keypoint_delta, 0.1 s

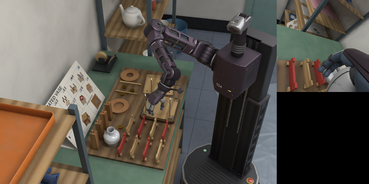R 41 1215 1214, 1 100 0, -85 1 -53, 43, tips 12 12 104, 20 68 106, 5 68 105, -8 34 56, -18 33 50. Base. Camera 1468, -3 67 74, 100 4 0

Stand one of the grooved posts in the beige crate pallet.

R436514509507500490488498507t500498500i500501500m500501500r500500500l500500500 B500500500
